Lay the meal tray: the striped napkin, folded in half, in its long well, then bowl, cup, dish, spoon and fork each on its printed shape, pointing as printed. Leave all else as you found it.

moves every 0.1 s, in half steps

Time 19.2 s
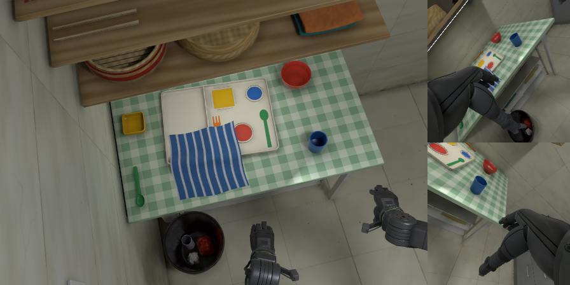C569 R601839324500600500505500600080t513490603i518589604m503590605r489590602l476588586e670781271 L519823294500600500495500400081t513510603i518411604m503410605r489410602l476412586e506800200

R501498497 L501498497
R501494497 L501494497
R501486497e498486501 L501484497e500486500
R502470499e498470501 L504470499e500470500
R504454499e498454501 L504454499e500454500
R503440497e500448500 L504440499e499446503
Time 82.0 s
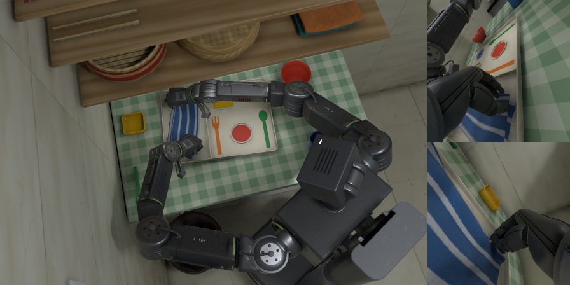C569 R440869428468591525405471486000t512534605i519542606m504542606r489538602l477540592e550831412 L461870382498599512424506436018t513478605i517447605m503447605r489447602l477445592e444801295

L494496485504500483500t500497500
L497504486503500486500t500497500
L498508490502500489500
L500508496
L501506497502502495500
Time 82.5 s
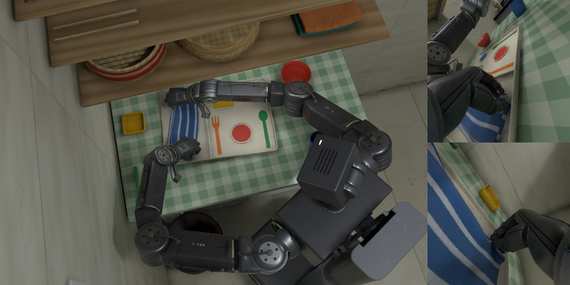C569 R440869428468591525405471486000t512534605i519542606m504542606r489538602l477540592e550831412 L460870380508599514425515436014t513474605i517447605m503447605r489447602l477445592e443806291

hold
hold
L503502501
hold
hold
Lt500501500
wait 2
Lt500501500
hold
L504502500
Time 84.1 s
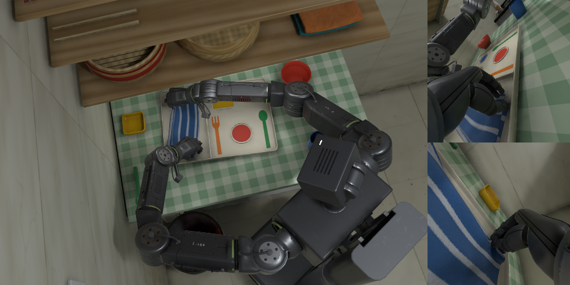C569 R440869428468591525405471486000t512534605i519542606m504542606r489538602l477540592e550831412 L462871380509599514424516436014t512474604i517447605m503447605r489447602l477445592e443806292

L524500506
L521498505
L517500504t501501501
L514500503
L511500502
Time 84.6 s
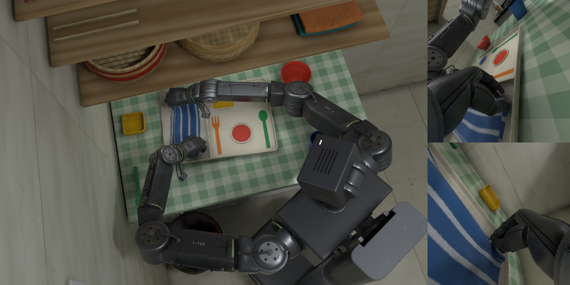C569 R440869428468591525405471486000t512534605i519542606m504542606r489538602l477540592e550831412 L465870381509599514424516436015t512475605i517447605m503447605r489447602l477445592e443806293

hold
Lt502500500
hold
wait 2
Rt503520492i498489496m500494497 L502484499t501500500
R504500499t502510495i498497498m500500498r499506501l500503500 L502468499
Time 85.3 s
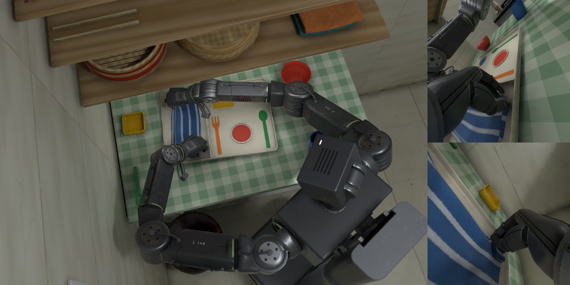C569 R440869428468591525405471486000t512534605i519542606m504542606r489538602l477540592e550831412 L466870382509599514424516437014t513474605i517447605m503447605r489447602l477445592e443806293

Rt501496499i499508500m500509499r499512501l498511500 L502446499
Rt501488500i500514500m500512500r499519501l499517500 L504432499t499500500
Rt501486501i499514500m500513500r500513500 L504428499e501466491
R502496499t500490501i499509500m500508500r501508499l501507500 L502430499e502462495
R502482499t500496500i499503500m500503500l501504499 L502438499
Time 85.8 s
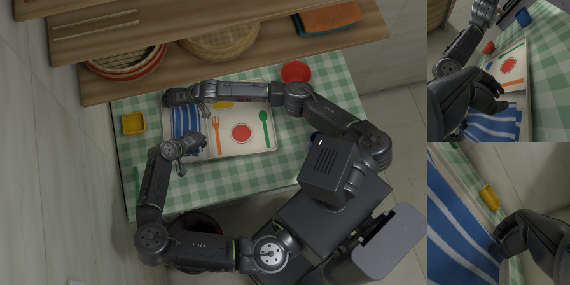C569 R440869428468591525405471486021t512522605i518557606m504556605r489556602l476556592e550831412 L466858381509599515424516436014t513474605i517447605m503447605r489447602l477445592e443800291

R502464499r501501500 L503450501
R504444499 L504466499
R504432499l500501500
R504426499
R504430499
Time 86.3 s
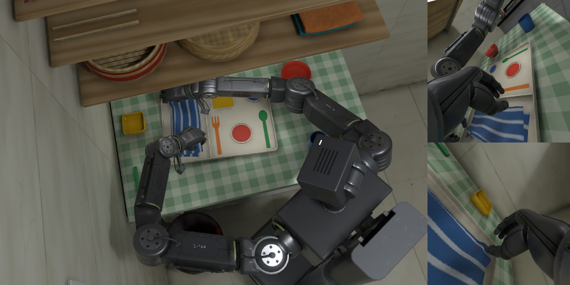C569 R440859428468591525405471486022t513522605i517557606m504557606r490557602l477559591e550827414 L466851381509599514424516437014t513474605i517447605m503447605r489447602l477445592e444796290

R502436499
R504448499
R504466499
hold
hold
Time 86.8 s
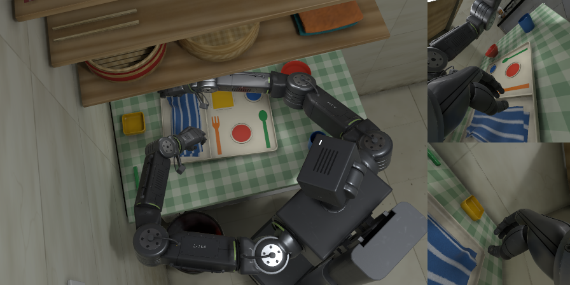C569 R440850428468591525405471486022t513522605i517557606m504557606r490557602l477559591e550823415 L466851381509599514424516437014t513474605i517447605m503447605r489447602l477445592e444796290

hold
hold
B499502495
B497507482
L502498499 B494514464
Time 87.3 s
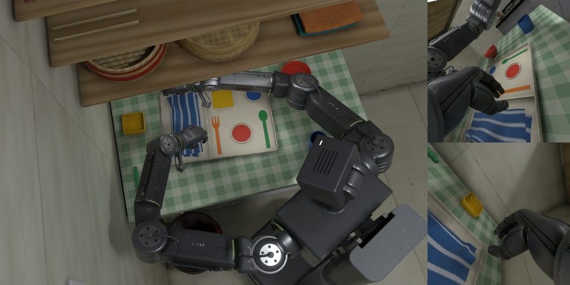C569 R444850431469591526405471490022t513522605i517557606m504557606r490557602l477559591e552823414 L468851383510599514422516439014t513474605i517447605m503447605r489447602l477445592e443796291

B492520449
R501496497 B491523440
B490524440
B491521447
B494515460
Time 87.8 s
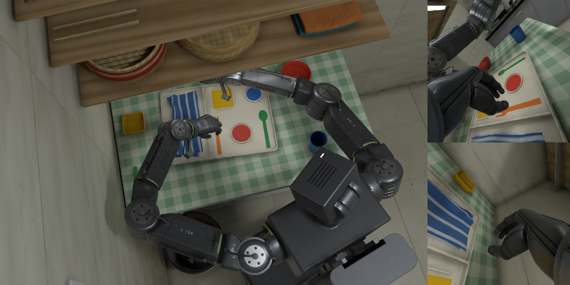C569 R465849442475591532405471509022t513522605i517557606m504557606r490557602l477559591e568823405 L479851391512599512411516456014t513474605i517447605m503447605r489447602l477445592e436797307

B497508477
hold
hold
hold
hold
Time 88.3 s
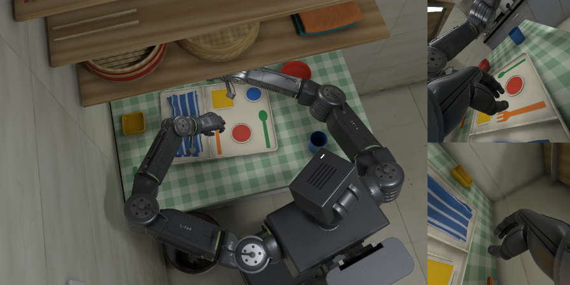C569 R468849444476591533405471512022t513522605i517557606m504557606r490557602l477559591e571823403 L481851393512599511410516459014t513474605i517447605m503447605r489447602l477445592e435796310

L503498497
L513502495498502501500
L534508487492504501500e501518508
L561514474484504502500e501540514
L584518463477502507500e501566519
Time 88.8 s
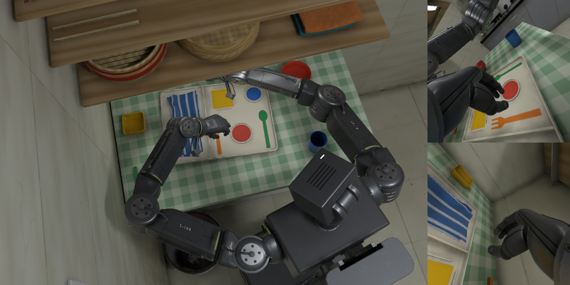C569 R468849444476591533405471512022t513522605i517557606m504557606r490557602l477559591e571823403 L487853390512599506410513459014t513474605i517447605m503447605r489447602l477445592e436799311

Re497498499 L595516459476494511500e506582521
L592508462482482514500e509596518
L578494474492466512500e513604510
L555480487501450508500e515606501
L532468500510438503500e516602492
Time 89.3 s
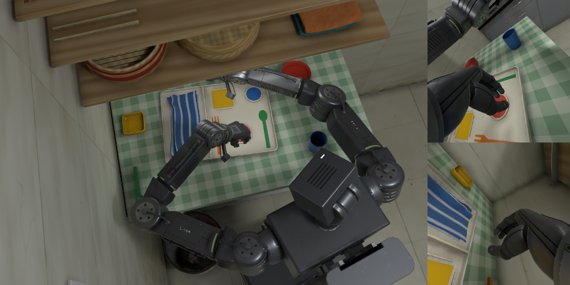C569 R468849444476591533405471512022t513522605i517557606m504557606r490557602l477559591e571823403 L503853383504600498418502442014t513474605i517447605m503447605r489447602l477445592e437817314

L514462508514434499500e517590489
L500464511515440494500e517572489
L495472510512456493500e511548489
L498484505509474495500e505524492
L501492502e503510497
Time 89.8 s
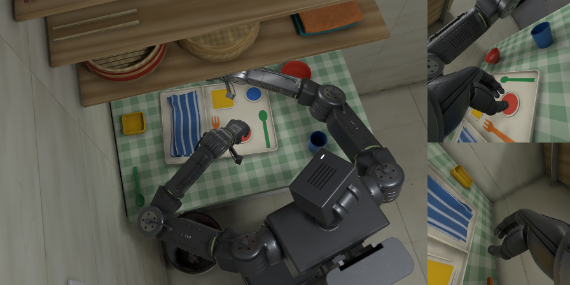C569 R468849444476591533405471512022t513522605i517557606m504557606r490557602l477559591e571823403 L503847385506600508442510419014t513474605i517447605m503447605r489447602l477445592e440831311

hold
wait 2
Rt500499500i500502500
Rt500488501i500515500m500508500r500503500
Rt499469498i500530496m500523499r499516501l499508500
Rt500456490i500544488m500543492r499535496l497525496
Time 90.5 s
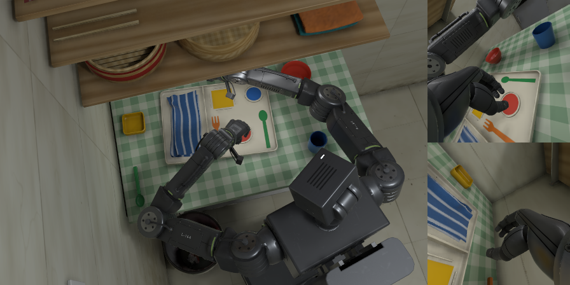C569 R468849444476591533405471512035t512515605i518566606m503561606r490559602l477559592e571823403 L503847385506599508443510419014t513474605i517447605m503447605r489447602l477445592e440831311

Rt499461486i500537486m500540489r500543489l496534489
Rt499475486i500524487m500531486r501537485l497533483
Rt501489491l500521485
Rl502510491
Rl501506493
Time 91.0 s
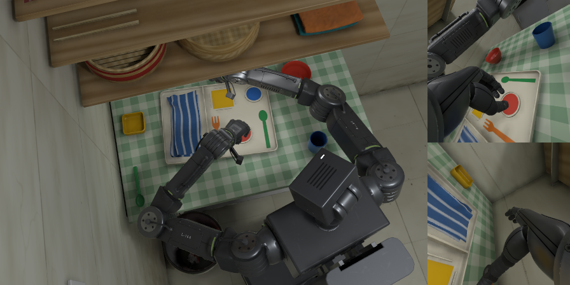C569 R468849444476591533405471512080t513470590i518610590m503610591r490610589l474602574e571823403 L503847385506599508443510419014t513474605i517447605m503447605r489447602l477445592e440831311

R515500501t500499499r500501499 L511498496
R537502503 L534496487e499482513
R570504509497500499500 L566492476499502503500e502470532
R606504512492500495500 L602488465497504503500e507450555
R636506518486500491500 L629484456493508505500e519432583
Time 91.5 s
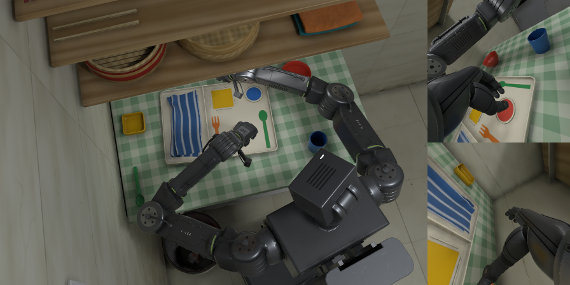C569 R477850445477592532405472512080t513469589i518610589m503611591r490611588l474605570e580825406 L511846382505600508442509419014t513474605i517447605m503447605r489447602l477445592e440827315

R656508521482500486500 L648484449491510505500e537416606
R668510523478500483500 L654482444491512505500e554400616
R672512523476500482500 L652484443491512505500e572392618
R672510523473500480500 L641484447491510505500
R671510521473498480500 L625488451493508505500e590404594
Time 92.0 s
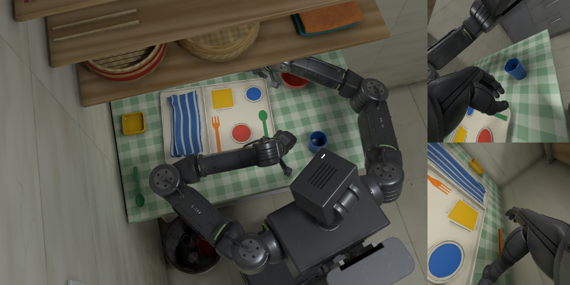C569 R511853449487597518403484516080t513469589i518610589m503611591r490611588l474605570e606825409 L541843372501600502436502423014t513474605i517447605m503447605r489447602l477445592e452808338

R668510523473498480500 L603490460495506504500e584418572
R663510522476500482500 L576492468e568428549
R651510518479500485500 L551494478e546452529
R632510515484500487500 L527496487
R608510512
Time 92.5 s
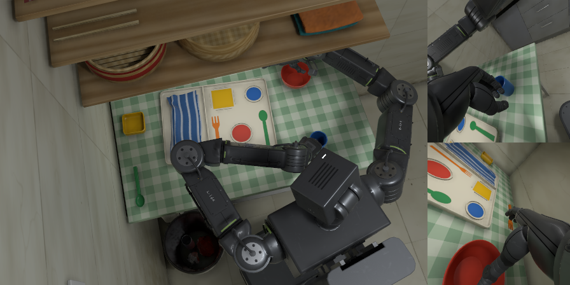C569 R543855453497600503401497517080t513469589i518610589m503611591r490611588l474605570e626823405 L557842366499600500434499425014t513474605i517447605m503447605r489447602l477445592e466794349

R581510509493500494500
R554510507
R530506501
R513502499
hold
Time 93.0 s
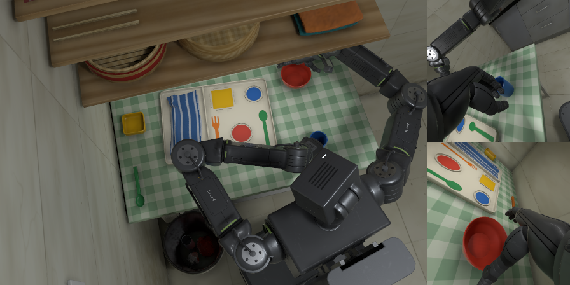C569 R555857454500600500401500517080t513469589i518610589m503611591r490611588l474605570e632822403 L557842366499600500434500425014t513474605i517447605m503447605r489447602l477445592e466794349

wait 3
L499498496
R497498497
hold
L499500496
hold
hold
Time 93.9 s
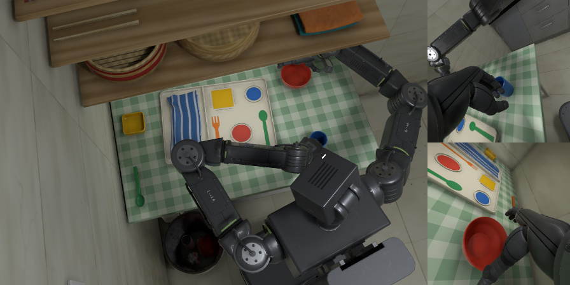C569 R554857454500600499401500517080t513469589i518610589m503611591r490611588l474605570e632822403 L557842365500600500434500425014t513474605i517447605m503447605r489447602l477445592e466794349

R499508496
R498518494
R498528494502500499500
R498532494
R499528496
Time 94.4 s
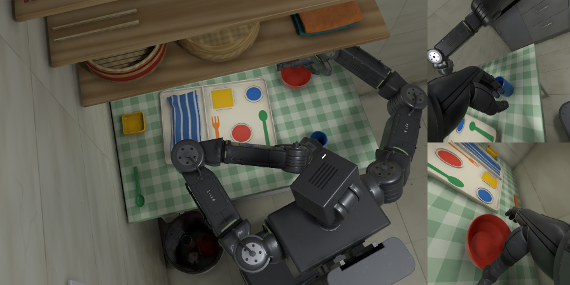C569 R554862454500600500401500517080t513469589i518610589m503611591r490611588l474605570e632824402 L557842365500600500434500425014t513474605i517447605m503447605r489447602l477445592e466794349

R499522496
R499514496
hold
hold
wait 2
Rt500505504i500495504m500495504r500495504l502496505
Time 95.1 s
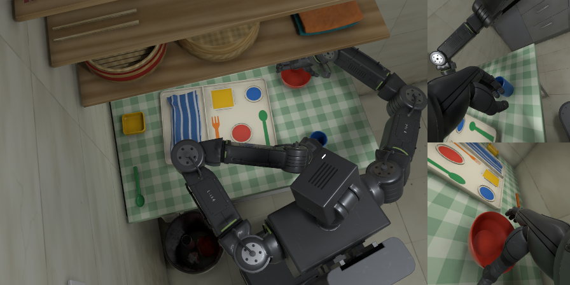C569 R554864454500600500401500517080t513469589i518610589m503611591r490611588l474605570e632825402 L557842365500600500434500425014t513474605i517447605m503447605r489447602l477445592e466794349

hold
Ri500496504m500495504r500495504l502496505
Rt500502502i500496504m500495504r500495504l501495505
Ri500496504m500496504r500495504l501495504
Rt500501501i500494504m500495503r500495504l500495504
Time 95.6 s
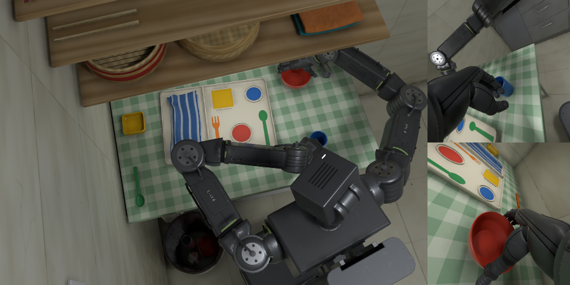C569 R554864454500600500401500517080t513474594i517604595m503603597r490603594l476598578e632825402 L557842365500600500434500425014t513474605i517447605m503447605r489447602l477445592e466794349

Rt500503502i500498501m500495504r500495503l500496504
Rt500504502m500495503r500495503l500495504
Rt500504503m500495503r500495503l500495504
Rt500504503m500494503r500496503l500496503
Rt500504503m500499500r500496503l500496503
